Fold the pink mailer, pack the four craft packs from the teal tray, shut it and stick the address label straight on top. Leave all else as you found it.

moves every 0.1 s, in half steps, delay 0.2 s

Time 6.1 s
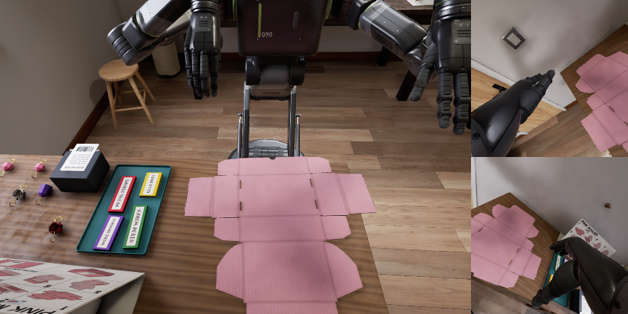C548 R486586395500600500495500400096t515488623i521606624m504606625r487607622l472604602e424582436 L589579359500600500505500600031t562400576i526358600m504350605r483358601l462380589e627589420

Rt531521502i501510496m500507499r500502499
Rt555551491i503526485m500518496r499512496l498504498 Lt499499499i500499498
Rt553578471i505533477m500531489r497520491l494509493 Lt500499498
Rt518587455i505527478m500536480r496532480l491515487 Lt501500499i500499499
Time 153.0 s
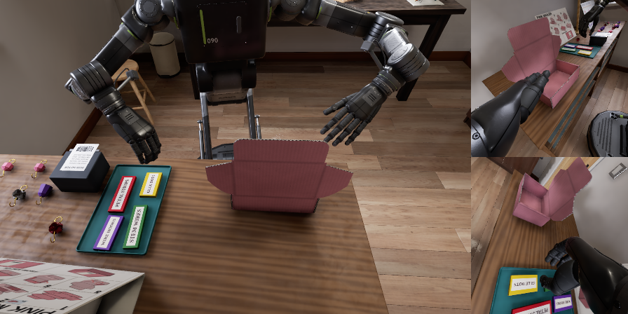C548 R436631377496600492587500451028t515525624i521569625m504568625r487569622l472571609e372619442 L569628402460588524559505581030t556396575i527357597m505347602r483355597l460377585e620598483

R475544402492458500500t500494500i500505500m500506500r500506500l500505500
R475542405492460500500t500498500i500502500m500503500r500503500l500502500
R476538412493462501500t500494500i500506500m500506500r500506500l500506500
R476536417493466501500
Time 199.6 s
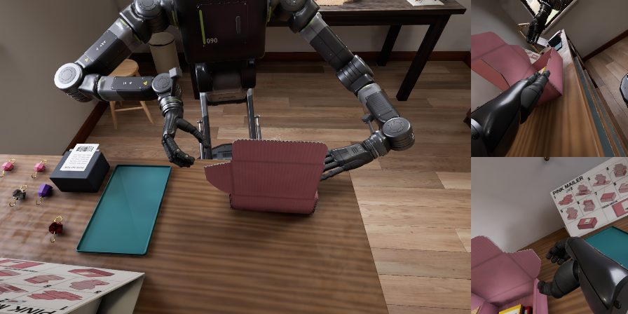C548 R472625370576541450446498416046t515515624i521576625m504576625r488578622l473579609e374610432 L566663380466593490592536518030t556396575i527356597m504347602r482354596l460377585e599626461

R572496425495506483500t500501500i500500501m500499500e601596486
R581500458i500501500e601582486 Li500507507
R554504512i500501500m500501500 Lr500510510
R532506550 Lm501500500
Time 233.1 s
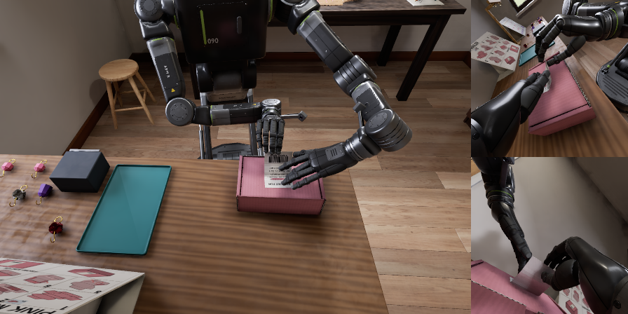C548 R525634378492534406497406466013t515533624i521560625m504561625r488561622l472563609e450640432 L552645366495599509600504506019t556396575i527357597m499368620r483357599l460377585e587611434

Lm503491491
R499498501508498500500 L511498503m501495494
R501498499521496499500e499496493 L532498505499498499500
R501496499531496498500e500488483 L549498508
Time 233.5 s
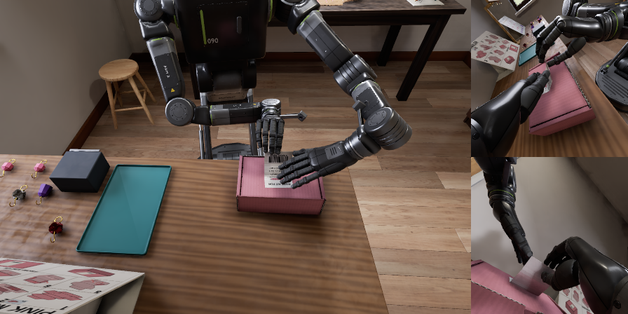C548 R525634378492534406497406466013t515533624i521560625m504561625r488561622l472563609e450640432 L552645366496599510600503506028t555396575i527357597m504349605r482355597l460377585e587611434

R503496497535496499500e500480477 L556498510500496500500
R503496497535494499500e500476475 L555504511
R503496497535494499500e501474472 L551514512
R501498499537494498500e502474473 L537516512
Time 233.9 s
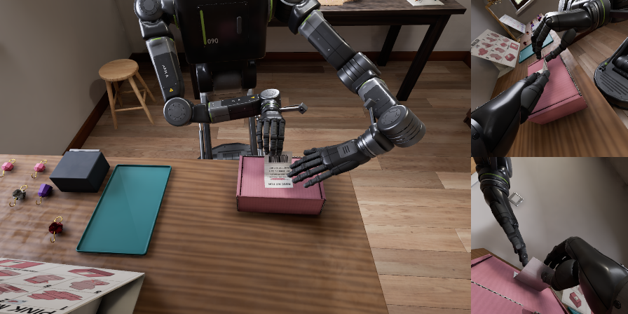C548 R525634377494552415497415448013t515533624i521560625m504561625r488561622l472563609e449638430 L561645367496600509600503508030t555396575i527357597m504347602r482355597l460377585e590610436

R501496496537496498500e503472475 L515508507
R500494497527496499500e505476479
R499496501513498499500
hold
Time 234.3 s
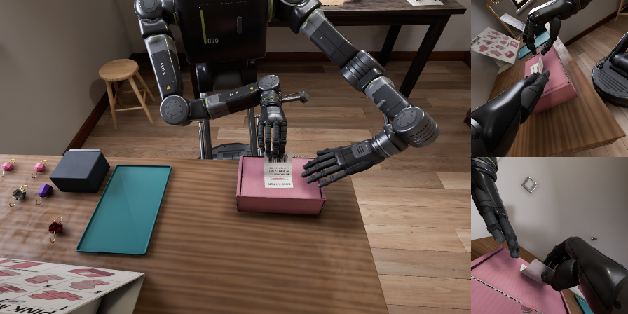C548 R526635377498572431499431428013t515533624i521560625m504561625r488561622l472563609e449632424 L569648369496599509600503508030t555396575i527357597m504347602r482355597l460377585e593609439

R499498501
R499498501500500500500
L499500501
R499494504e502492493 L499516504500498500500
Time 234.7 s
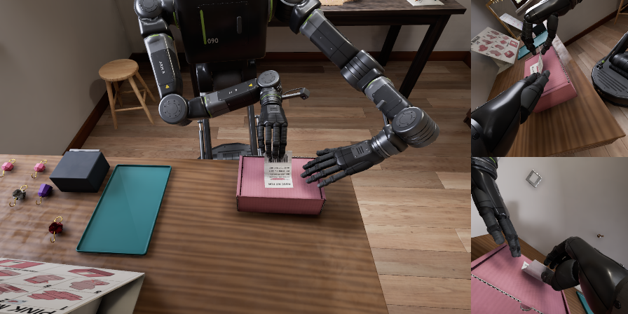C548 R526635377499576435499435424013t515533624i521560625m504561625r488561622l472563609e449631423 L569648369496599509600503508030t555396575i527357597m504347602r482355597l460377585e593610439

R498492507t500503500i500497500m500497500r500497500l500496500e500488489 L499530504
Rt500505500i500495500m500495500r500495500l500494500 L500530506
R497496503t500505500i500495500m500495500r500495500l500494500 L497518503497500500500
Rt500505500i500495500m500494500r500495500l500494500 L497514503m500500501
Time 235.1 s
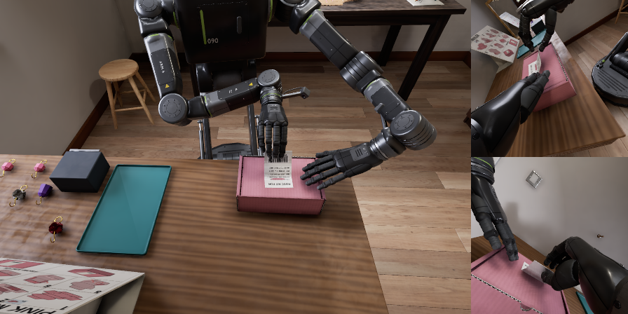C548 R527634377499576435500435424012t515533624i521560625m504561625r488561622l472563609e449630421 L569651370496599509600503509030t555396575i527357597m504347602r482355597l460377585e593611439

Rt500505500i500495500m500494500r500495500l501495500 L497516503m500500501
Rt500505500i500496500r500496500 Lr500502502
Rt501507497i500496498m500498498r500494500l500495500 Lm500504505
Rt502515493i500492496m501496497r500496500 L496508501503500494500r499503504
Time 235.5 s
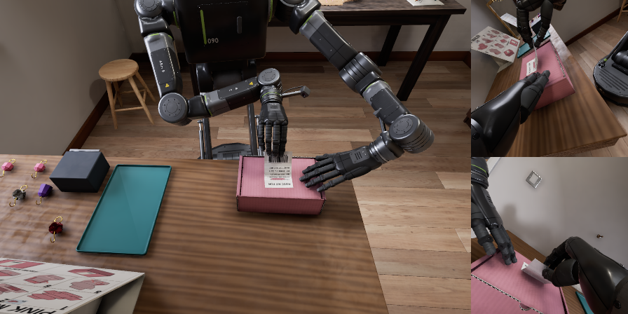C548 R527634378499576436500435424000t515539625i521554626m504553626r488553622l472554610e449629421 L569654370494600507599505509032t555396575i527357597m505343598r483353595l460377585e593613440

Rt503522490i499489494m501495496 Lm499505506
Rt502520491i499490495 Lm499506507r499503504
Rt502519492 Lm499506508r499504505
R499498501i499489496m500494498 Lm499507508r499504505
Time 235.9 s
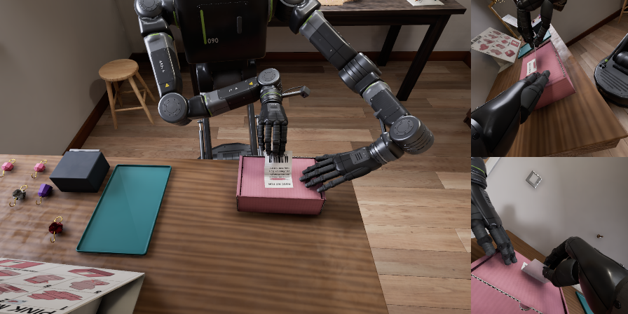C548 R527634378499576436500436424000t515541624i521552625m504553625r488548622l472550610e449629421 L569655370493599507599506509032t555396575i527357597m505343598r483353595l460377585e593613440

R499496504t502517493 Lm499508509
L497508503m498508508
R497496503501498499500 Lm498507508r498503503
R499498501 Lm498508508
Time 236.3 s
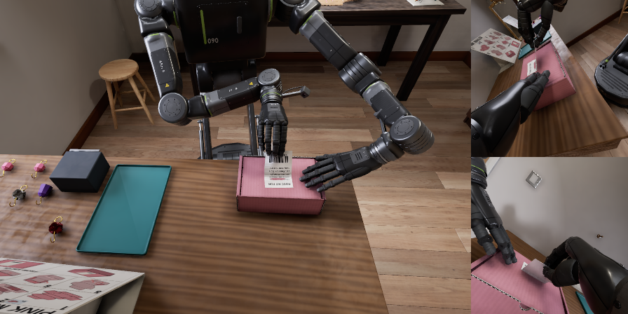C548 R527634378499576436500436424000t515542623i521552625m504553625r488548622l472550610e449629421 L569654369492599507599507509031t555396575i527357597m505344599r483354596l460377585e593613440

R499498501500500500500 Lr498503503
Lm498508509r498504504
R499496496
R497494489e499486487 Lm498509509
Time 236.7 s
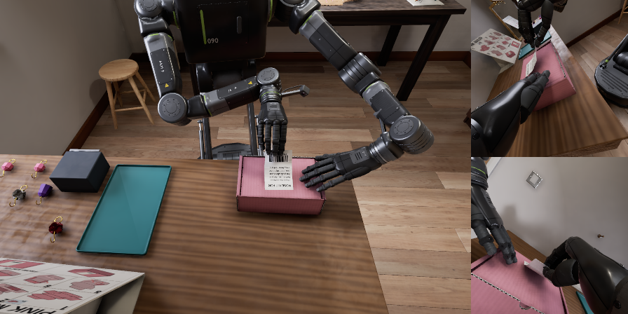C548 R527634378500577436500436423000t515542623i520552625m504552625r488548622l472550610e449629421 L569654370492599507599507509031t555396575i527357597m505345600r482355597l460377585e593613440

R498490483e498478480 Lm499509509r499504504
R496488482e498476480 Lm499509510
R498486483e498478483 Lr499504504
R496484484e498476483 Lm499509510r499504505
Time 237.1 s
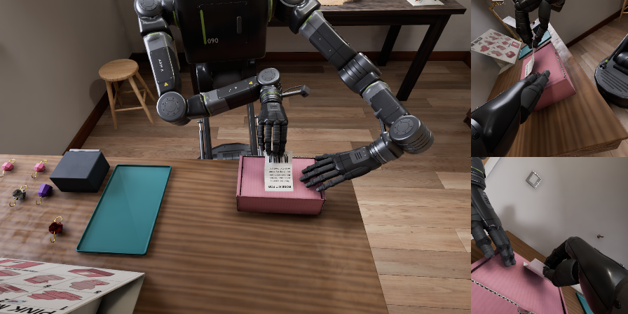C548 R527633376500577436500436423000t515542623i520552625m504552625r488548622l472550610e449627419 L569654370492599507599507509030t555396575i527357597m504346600r482355597l460377585e593613440

R497486489e499482487
Re500490494 Lm499509509r499504504
hold
Lr499503504
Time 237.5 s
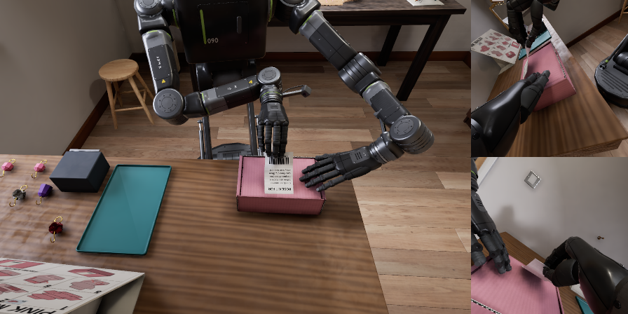C548 R526630373499577436500436423000t515542623i520552625m504552625r488548622l472550610e448623416 L569654369492599507599507509030t555396575i527357597m504346601r482355598l460377585e593613440

Lm498509509r499503504
Lr499503504
Lm498510510r499503503
hold
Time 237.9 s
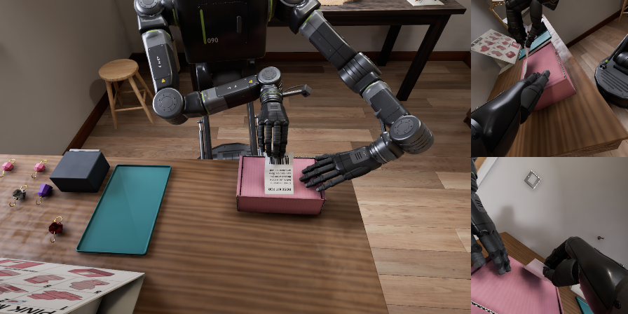C548 R526630373499577436500436423000t515542623i520552625m504552625r488548622l472550610e448622416 L569654369492599507599508509030t555396575i527357597m504346601r482355598l460377585e592613440

Lr499502502
R499500501 L500510503
R500510506 L500504503r499503502
R501518510500502500500 L501498501504500490500m499510510r499502502
R501524513499504499500 L500494500m499510510r499502502
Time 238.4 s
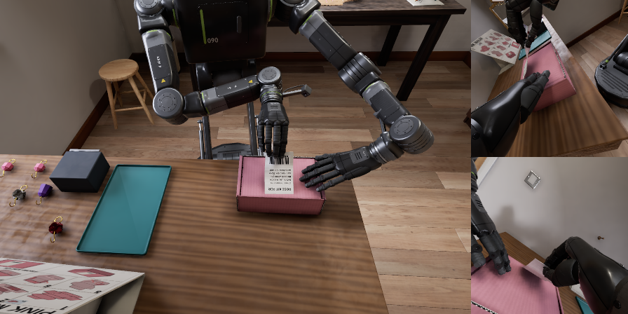C548 R526630373500577436500436423000t515542623i520552625m504552625r488548622l472550610e448622416 L569654369492599507599508509030t555396575i527357597m504346601r482355598l460377585e592613440

R501524513499504499500 L500488500r499502502
R501524513500504500500 L501474501502500493500
R501524513 L500464500500502494500r501499498
R500524511500502500500 L483470488494506497500m499504504r501497497
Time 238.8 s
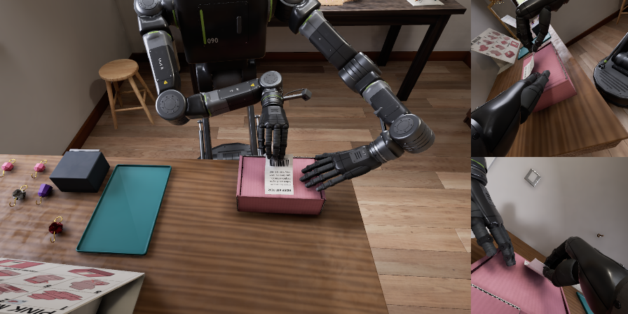C548 R527634375499576436498435424000t515542623i520552625m504552625r488548622l472550610e450625418 L569653369494599508599506508029t555396575i527357597m505349604r482357599l460377585e592612439

R500524508 L465486475487508498500m501493494
R499514504 L458496468484510498500m501491491
L457498467482512498500
R497502503 L460498467483512500500m500497496
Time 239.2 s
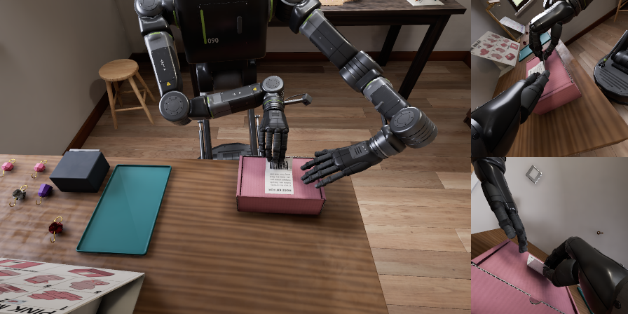C548 R527640377497576436497436424000t515542623i520552625m504552625r488548622l472550610e450628420 L566648366496600504600504505026t555396575i527357597m503354610r482355597l460377585e591610437

L460500467483512500500
L458498465482512501500
L461498468483512500500
L475498483489508500500
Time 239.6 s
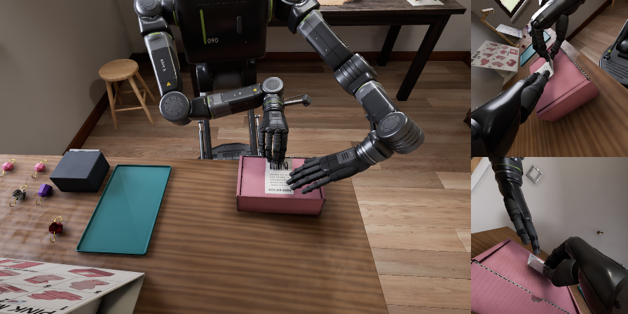C548 R528641377497576435497435424000t515542623i520552625m504552625r488548622l472550610e451628420 L559648359496600494600504497030t555396575i527357597m504347602r482355597l460377585e586609433

L490498496
L499498501
hold
Rt501516494i500488495
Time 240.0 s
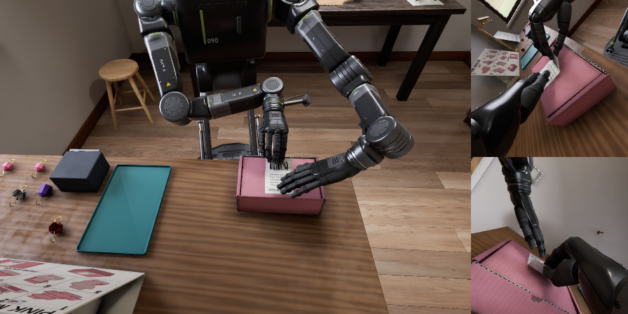C548 R528641377498576435497435424000t515542623i520552625m504552625r488548622l472550610e451628420 L553648354496599484599503489030t555396575i527357597m504347602r482355597l460377585e582609430

L500508503
L501526504500498500500
L501534504
L500528503
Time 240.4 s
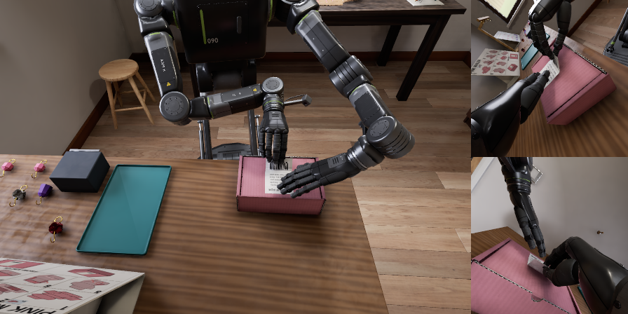C548 R527641377497576435497435424000t515542624i521552625m504552625r488548622l472550610e451628420 L553648353496599484599503490030t555396575i527357597m504347602r482355597l460377585e582610430

Rt500508497i499494498m500497499 L499520501
Rt500501500i500501500m500500501 L497522503
Rt500499500m500501500r500501500l500501500 L497522503501500496500m501502503
Rt500499500i500502500m500502500r500502500l500502500
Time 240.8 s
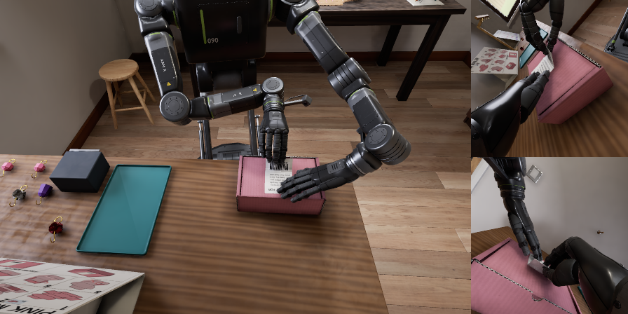C548 R528641377497576436497435424000t515542624i522552625m504552625r488548622l472550610e451628420 L553654354494599484599504491032t555396575i527355595m504344599r482355597l460377585e582612431

Rt500498500i500502500m500502499r500503500l500503500 Lm502504505
Rt500497500i500503500m500503500r500503500l500504500 Lm502506507
R497492494t500492500i500506500m500506500r500507500l500509500 Li501504505m502507508
R499480484t499491500r500507499l500508500e504484487 Li502504506m502506508
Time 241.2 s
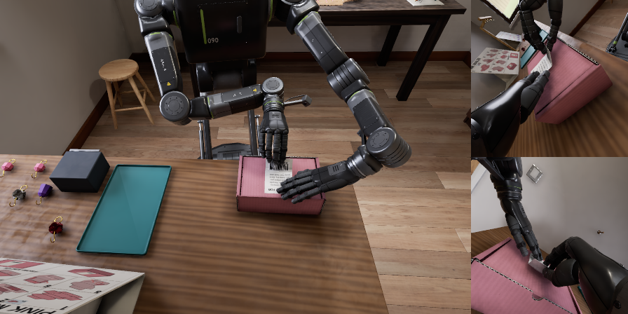C548 R528641377497577436497436424000t515541624i522555625m504554625r488550622l472551610e450628421 L553655354492598485599507491034t555396575i526353592m503342596r482355597l460377585e581612431

R498472477t499491500i499503500r500507500 Li502505506m503508510e506498500
R498468477501500499500r500505500l500505500e503476480 Li502506507m503509511
R499466479l500503500e502466476 Lm502508510
R498464477500500500500t500503499e502462476 Li500507508m502509510
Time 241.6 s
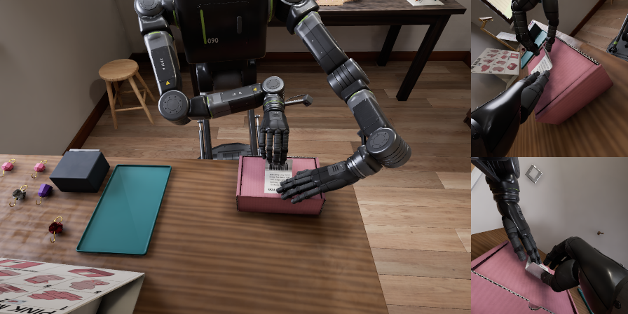C548 R527638374497577436497436423016t515529624i522560625m504560625r488558621l472560610e450626418 L553655354491598485599507491034t555396575i527353593m504343597r482355597l460377585e582612431

R498470474t500507499e499466479 Li500508509
R496474470t500510499e498464477
R496474476t501513498e499466479 Li501509510m502510511
R496470490t501517498e500474486 Li502510511m502510511
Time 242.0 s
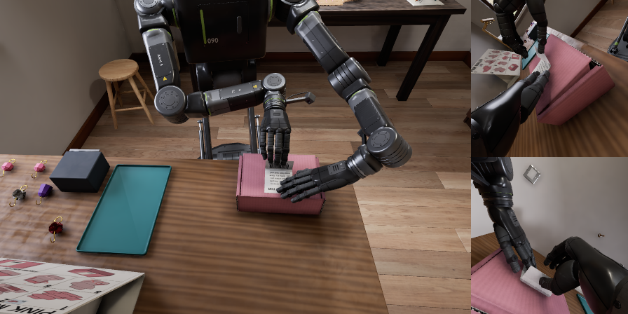C548 R527633369497577436497436423024t514522625i521560625m504560625r488561622l472563610e450619414 L553654354490598484599508491033t555396575i527353593m505344599r482355597l460377585e582611431

R496468501t501521497 Lm502510511
R497466506t501524496 Li503511512m503510510
R498472507t501516496 Li501510510
R500476506t501509497e504480490
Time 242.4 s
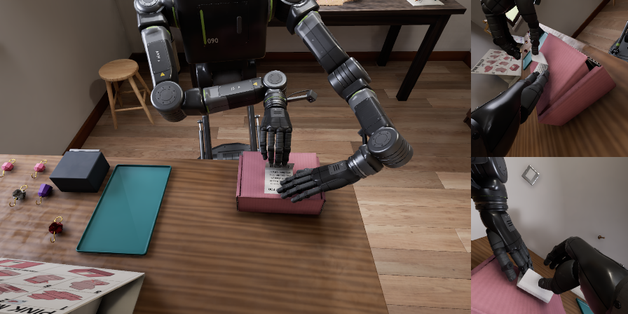C548 R527628366497577436497436423018t514528625i521560625m504560625r488561622l472563610e450614411 L552654354490598485599509491030t555396574i527355595m504346601r482355597l460377585e582611431

R500474506t501509497e504476490 Li501510511
Rt501510496 Li501511511
Rt500500499 Li501509509m501510510
Rt499492502
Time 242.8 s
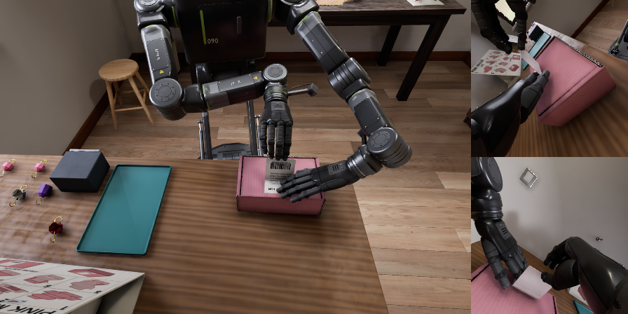C548 R527624367497577436497436423012t515533625i521560625m504560625r488561622l472563610e450610409 L552654354489598485599509490030t555396575i527355595m505347602r482355597l460377585e582612431

Li501508508
Rt500495502
Li501508507
R499498501
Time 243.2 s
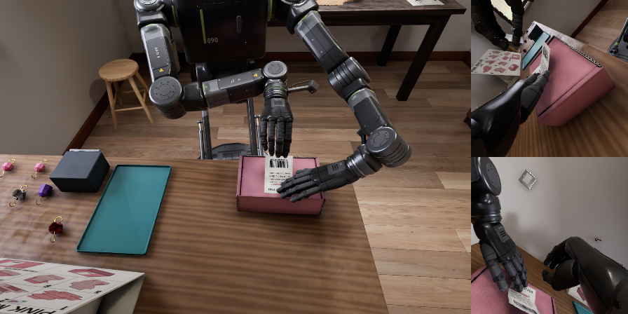C548 R527623367497577436497436423010t515536623i521560625m504560625r488561622l472563610e451610409 L552654354490598485599508490029t555396575i527358598m505347602r482355597l460377585e582611431

Rt500499500 Li501507507
R488496511 Li501508508m501509510
R464492537500498500500 L503516503
R442490558 L501512504i501507507
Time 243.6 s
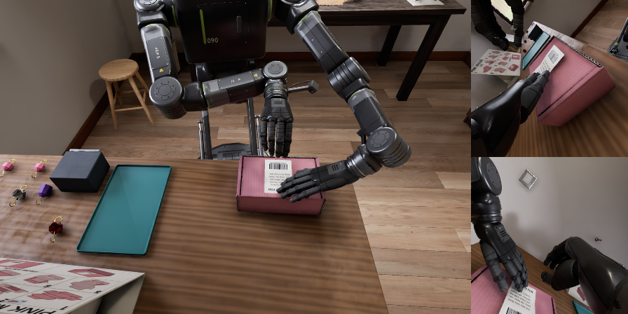C548 R527623367497577436497436423012t515533624i521560625m504560625r488561622l472563610e451610409 L552654354490598485599508490029t555396575i527358598m505347602r482355597l460377585e582611431

R434488567499496499500 L501510504m501509509
R428492564497496500500e445524503 L501512510502498487500
R421504554496494501500e432542513 L505512526506498489500i501506506
R416514545494492500500e419554525 L506514541509496489500i502505505m501509508
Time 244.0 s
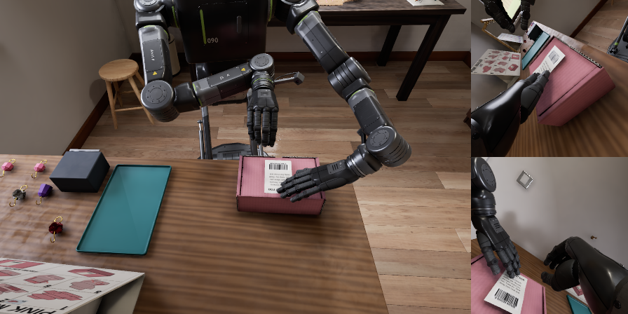C548 R518621378499577436498436423013t515533624i521560625m504560625r488561622l472563610e443613409 L552654354491598484599508490029t555396575i527358598m504347603r482355597l460377585e582611431

R413518542492492500500e409562541 L506512547512496489500m504508508
R412518541492492500500e403566558 L505512551512498489500i504504504
R410520539492492500500e395568573 L506512552512498489500i504503504
R426516533493492501500e408552569 L505512551513498490500i504503503m506507508
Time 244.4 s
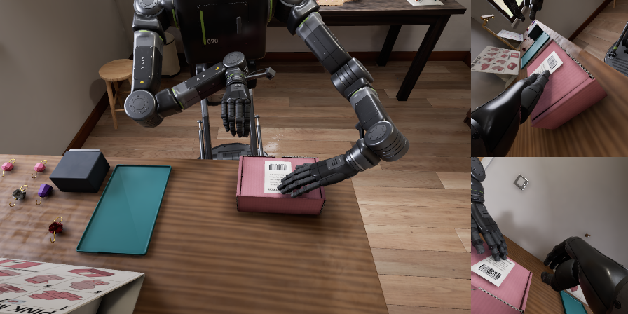C548 R501623387503574433502433426013t515533624i521560625m504560625r488561622l472563610e426623414 L553654360492599489600508495028t555396575i525359599m500348603r482355597l460377585e586614436

R457508519e447528543 L505512551513498490500i503503503m507508508
Re484508515 L503512550511498492500i502503503m508508508
L505512548511500492500i501502502m508508508
L505512543511500492500
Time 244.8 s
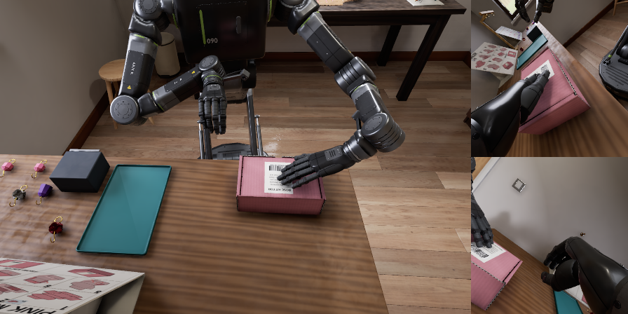C548 R486626394506571430507429429013t515533624i521560625m504560625r488561622l472563610e409633426 L554654369493600496600507499028t555396575i528360600m501347602r482355597l460377585e591617442

L504518527m506509509
R499500501 L503522514i500501501
L500520508i500501500
L500514508i501500500m505511511
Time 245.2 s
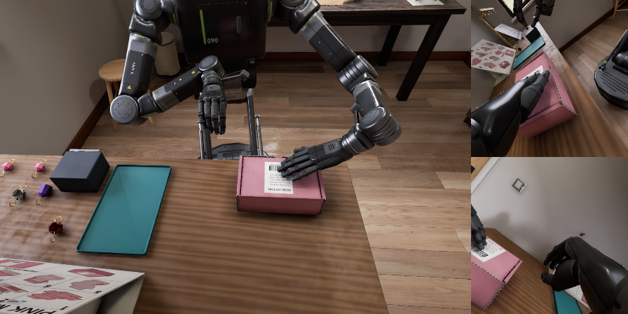C548 R486626393506571430507429429013t515533624i521560625m504560625r488561622l472563610e409633426 L554654376493600502600507502029t555396575i528360600m505346601r482355597l460377585e595618447

L500504508i500499500
L500496508i500500501m505512512r501501502
L500488506i499500499
L501478504i499499498m504511511r500501501
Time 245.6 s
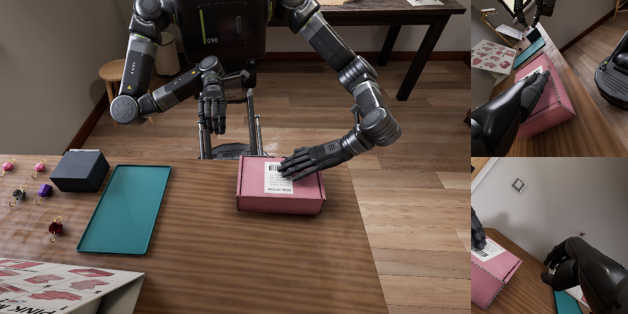C548 R486626393506571430506429429013t515533624i521560625m504560625r488561622l472563610e409634426 L555655377492600502600508502030t555396575i528358598m505345600r482354596l460377585e595618447

L504458504m502509509
L521446505500498494500m501505505r500500499
L556452507500492497500m497495496
L589464512499486499500m496492493
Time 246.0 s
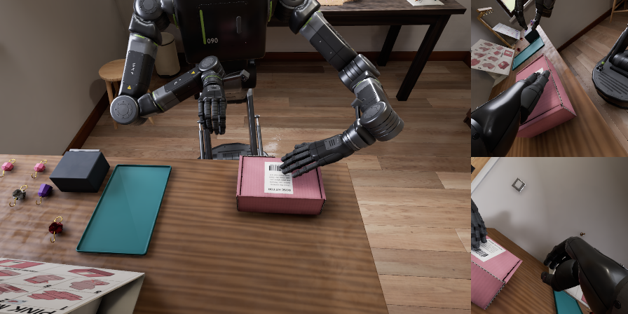C548 R486626393506571430506430429013t515533624i521560625m504560625r488561622l472563610e409634426 L555650377495600503600505501025t555396575i527357597m509356611r482356599l460377585e596616446

L603470515497482500500m496493493
L607472516497482500500m498496495
L604472516499482499500
L600472515499482499500m499498498
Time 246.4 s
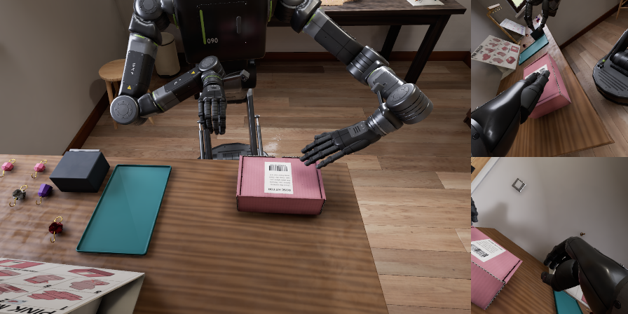C548 R487626393506571430506429429013t515533624i521560625m504560625r488561622l472563610e409633426 L569642379496600502600504508028t555396575i527357597m506350606r483355597l460377585e603611451

L602470513499482499500
L586476512499486499500
L548484507499492499500
Lm500500499
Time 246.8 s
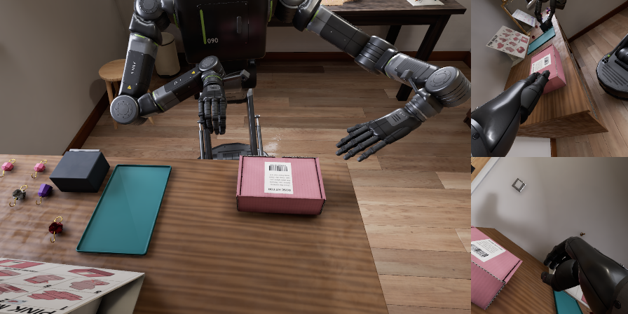C548 R487626393506571430507429429013t515533624i521560625m504560625r488561622l472563610e409633426 L594636382496600500597504523030t555396575i527357597m504346602r483355597l460377585e609606457

hold
Lm500500499
hold
Lm500500501
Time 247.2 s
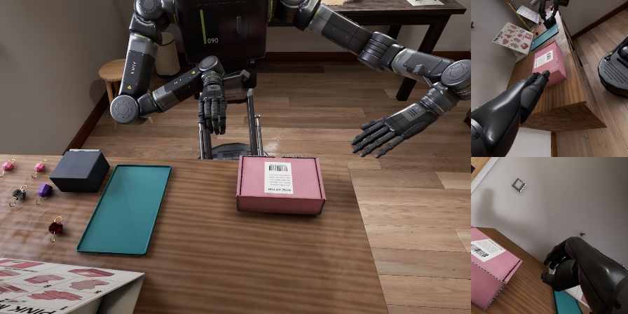C548 R487626393506571430506429429013t515533624i521560625m504560625r488561622l472563610e408633426 L600634383496600499596504526030t555396575i527357597m504347602r483355597l460377585e610604458

L499498501
hold
L499498501
Lm500500499
